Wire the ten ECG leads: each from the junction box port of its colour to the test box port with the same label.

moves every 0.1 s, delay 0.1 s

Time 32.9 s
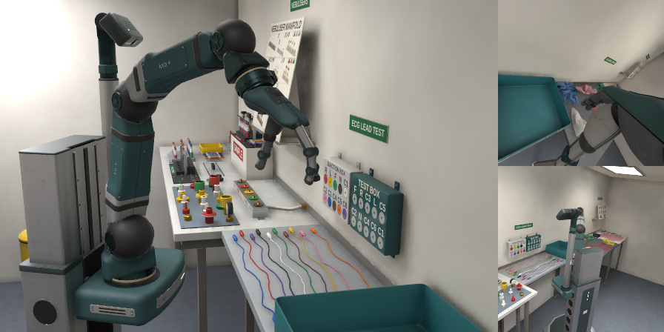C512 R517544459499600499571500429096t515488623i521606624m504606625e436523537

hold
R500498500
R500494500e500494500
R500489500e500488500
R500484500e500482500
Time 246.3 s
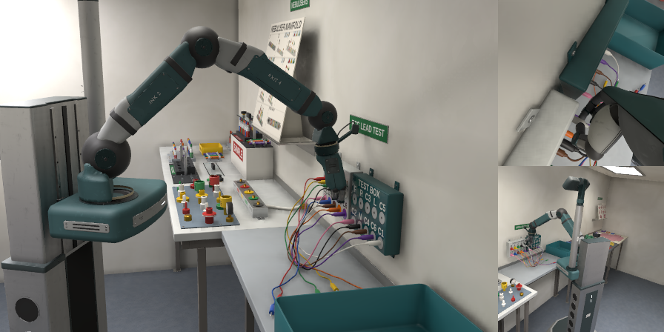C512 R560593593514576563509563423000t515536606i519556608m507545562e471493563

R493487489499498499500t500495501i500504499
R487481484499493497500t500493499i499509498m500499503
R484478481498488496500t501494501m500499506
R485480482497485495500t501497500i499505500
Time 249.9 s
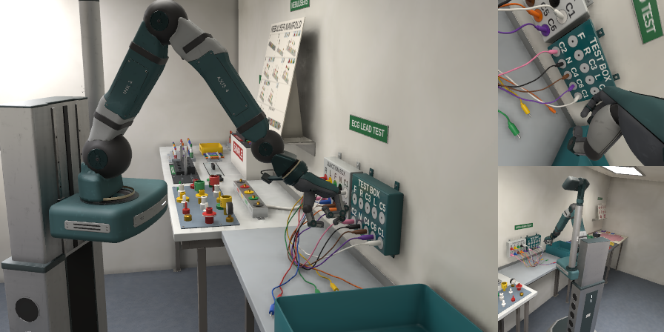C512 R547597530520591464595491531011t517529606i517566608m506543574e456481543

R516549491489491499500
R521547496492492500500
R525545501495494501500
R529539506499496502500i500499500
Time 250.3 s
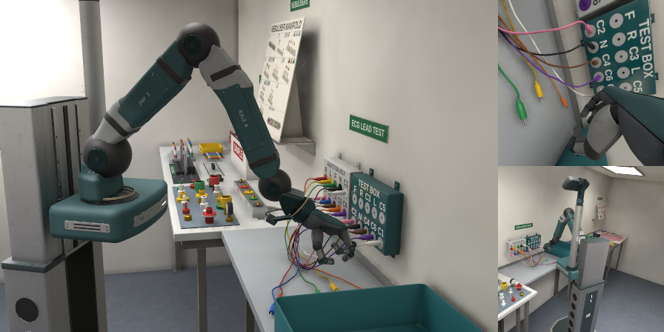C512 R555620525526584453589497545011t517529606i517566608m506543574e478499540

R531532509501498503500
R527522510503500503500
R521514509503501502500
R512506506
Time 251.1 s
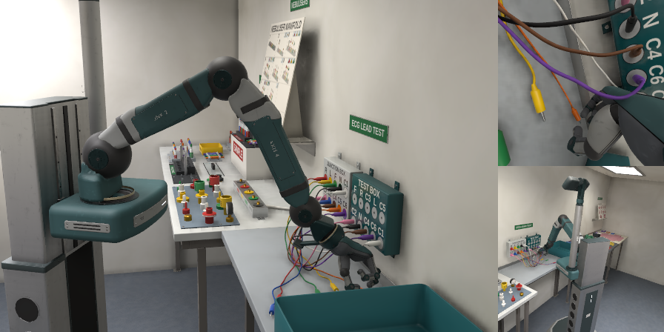C512 R569633530523587456588500547011t517529606i517565608m506543574e487511541

R516500503501500501500
R518507503
R515514502
R508517501
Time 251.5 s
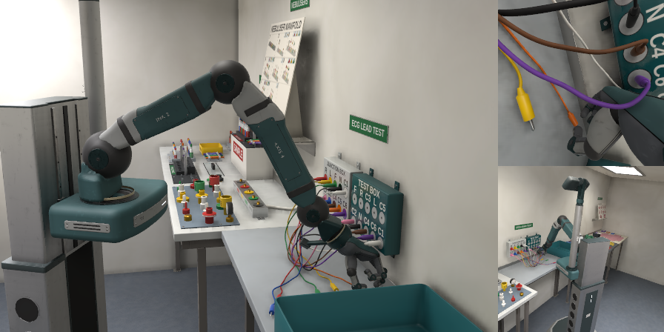C512 R575635531523587457588500547011t517529606i517565608m506543574e490516542

R502514500
R500508500500500500500
hold
hold
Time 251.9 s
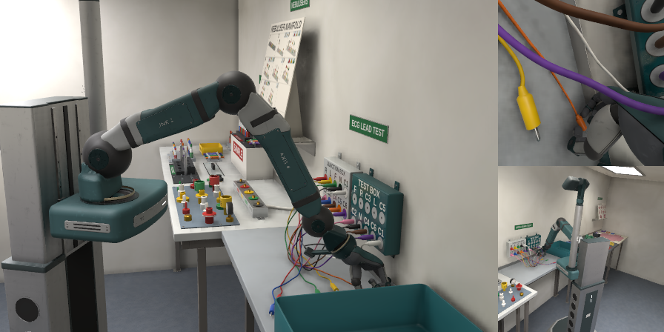C512 R576640531523587457588500547011t517529606i518565607m506543574e492519542

hold
Rt500505500i500495500
hold
hold
Ri500495500
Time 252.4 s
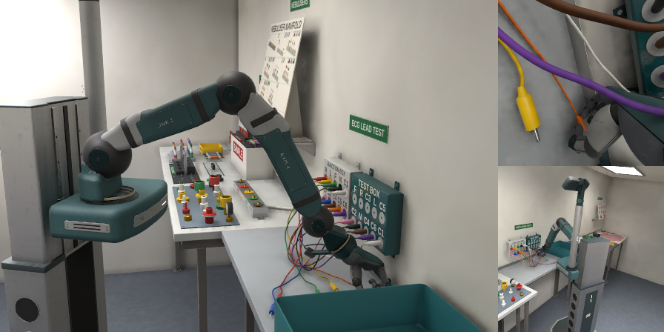C512 R576640531523587457588500547004t517533606i518561607m506543574e492519542

Rt500501500
Rt500498500i500495500
Ri500499500
Rt501506497i501495497m500500499
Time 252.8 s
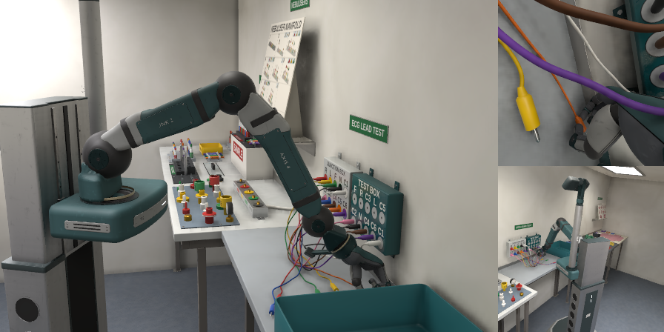C512 R576640531523587457588500547003t517532606i518557608m506543574e492519542

Rt502514493i502489493m500500497
Rt502517490i503485490
R495497498t501512494i502488493m500500497
R487491496500501501500t501508496i502492495m500500497
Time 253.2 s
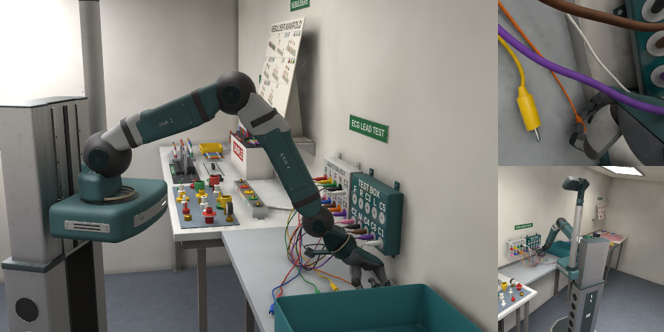C512 R575640531523587457588500547000t518535605i521557607m506543571e491518542

R476486492499501502500t501505497i499494496m500500497
R465482487498501503500t501504498m500500497
R458481483497500505500t501506497i499493496m500500497
R454480482496499507500t501508496i500491495m500500497
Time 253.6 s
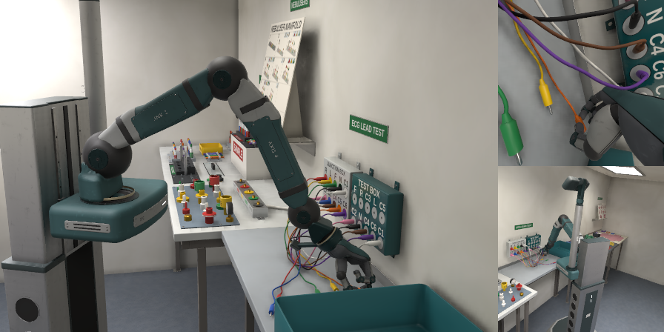C512 R564634527520587455589504546001t518535606i520557607m506543567e487511540

R454479484494497509500t501510494i501489493m500500497
R457476487493493510500t502512493i503488492
R465474492491489509500t502514492i503486491m500501498
R476474499491487508500t502515491i504485490
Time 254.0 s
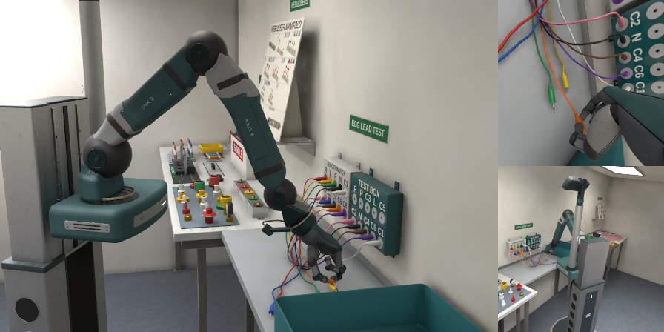C512 R544623521514584447582520553001t519534606i519557607m506544564e473494539

R487475504491485507500i503485490m500501499
R494476507491484506500t501518490i504483490
R498477509491484505500
R500478510492484505500t500515492i503486492m500501499
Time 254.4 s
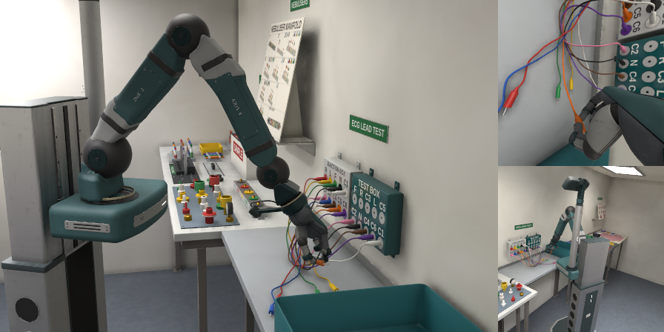C512 R540612524520577440566534567001t519534607i519556608m506545563e464487542

R502478511492484505500t499511494i502490495
R504478511492484505500t499509495i501492496
R505478510492484505500
R506479508492484506500i502492495
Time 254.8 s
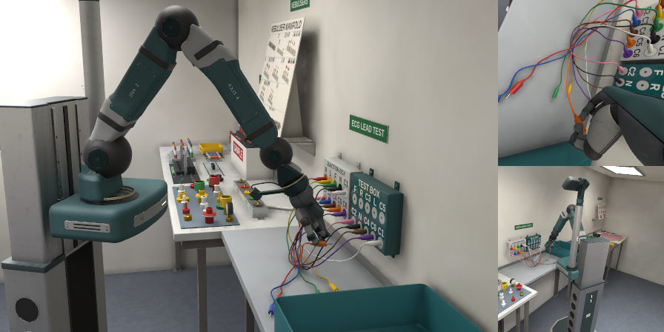C512 R542604528529572437549545575002t518534607i518556608m506546562e460484544

R506481506493484507500
R508482504493485508500
R510483501494485509500
R512484499494485510500
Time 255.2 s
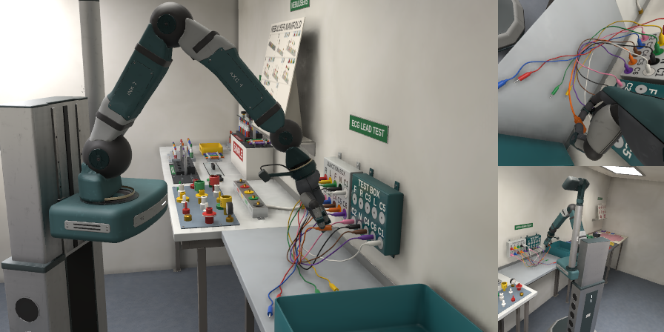C512 R545594530537569437522559578002t518534606i519556608m506546562e457482546

R516487498495485510500t501509495i501491494
R522489498495485510500
R529494501496485509500t501511494i501489493
R534499506496486507500t501513493i502488492
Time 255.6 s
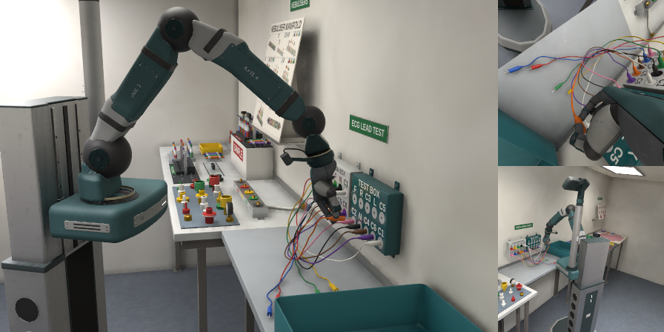C512 R553590530540570440498566576002t518534607i519556608m506546562e461484545

R532505509497488504500t501515492i503486491
R525509510498492502500t502517490i503485489
R515508508t502518489i502483488
R507504504500499500500t502517490i503484489
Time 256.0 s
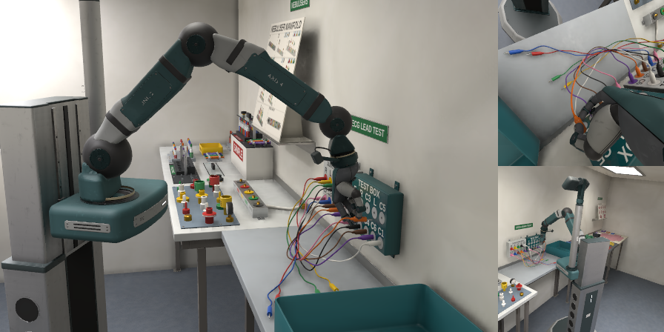C512 R565592534544570445483567572002t517534606i519556608m506546562e472492546

Rt502515492i502486491
Rt502511494i502489493
Rt501508496i502492495
hold
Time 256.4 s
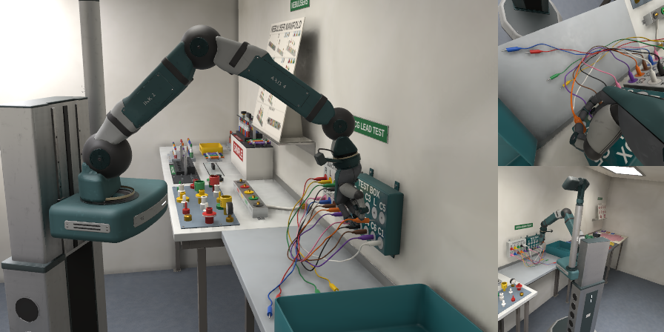C512 R566593535545570445483567572002t518534607i520556608m506546562e473494547

hold
R504497501
R507494503
R508496503
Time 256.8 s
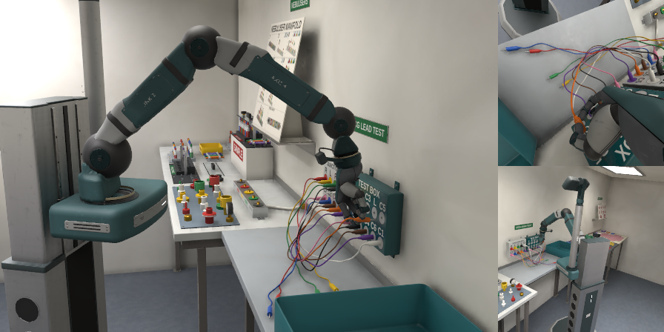C512 R567592535545570445483567572002t518534607i520556608m506546562e473494547

R507499502
R507500501
R505500501500500499500
R504501501500499496500
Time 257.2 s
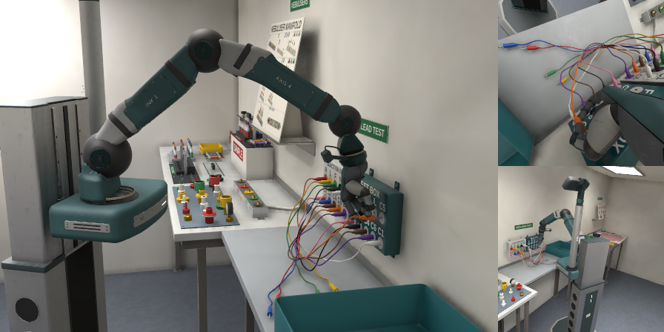C512 R570592536545570445483567572002t518534607i520556608m506546562e475496547

R503501500499498494500
R502500500
R501500500500500498500
hold
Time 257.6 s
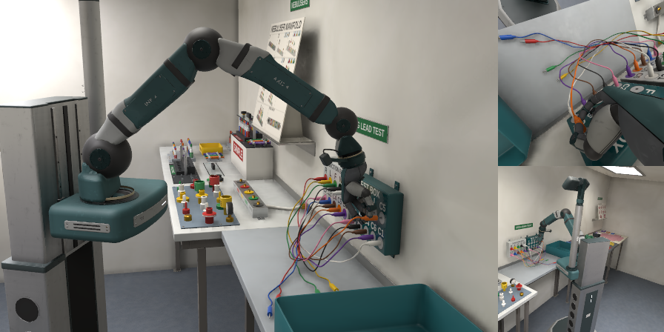C512 R572592536550567445486568572002t518534607i520556608m506546562e474495547

hold
Rt502510495i501490493
R501500500500499499500
R502501500500499497500t501508496i500492494
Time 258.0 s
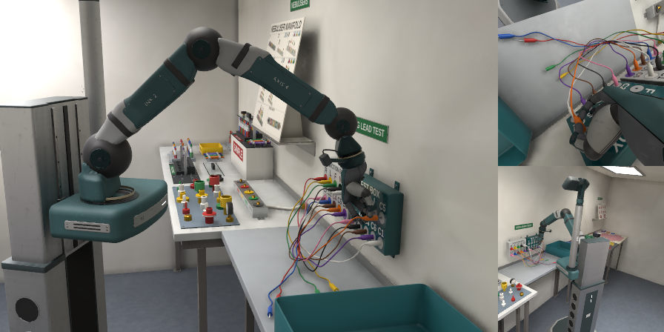C512 R572592536550567445486569572001t518534607i521556608m506546562e474495547

R503501500500499496500
R505500500i499492495
R506500500500500499500t501510495i501490494
R507500501t501512494i502488493
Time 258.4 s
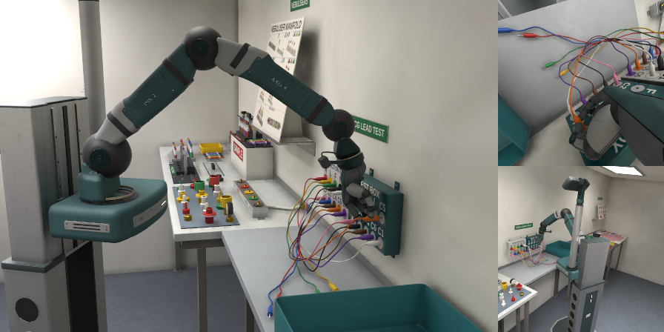C512 R573592536553565446488569571002t519534606i521556608m506546562e474495547

R506500501t501514493i501487492
R505499500t501515491i502485490
R506499499t501518489i504484489
R507500499i504483489
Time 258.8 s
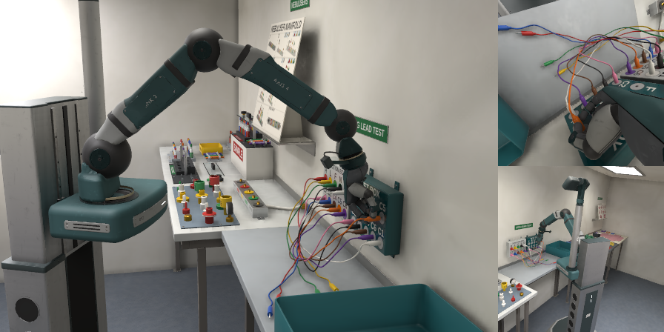C512 R574592537553565446488569571002t520534607i519556607m506546562e475495548

R507499500
R508499500
R508499499
R508499499
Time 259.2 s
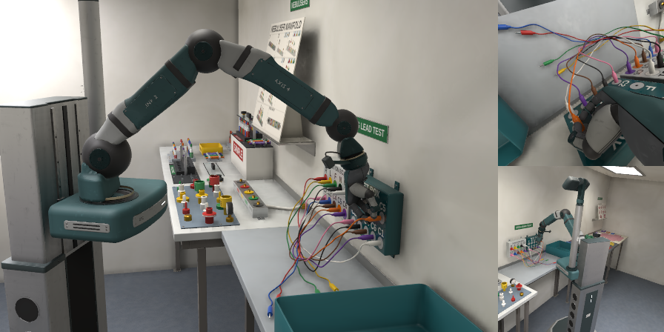C512 R575592537553565446488569571002t521534607i519556606m506546562e476496548

R509499499
R508500499
hold
Rt498519488i503484491
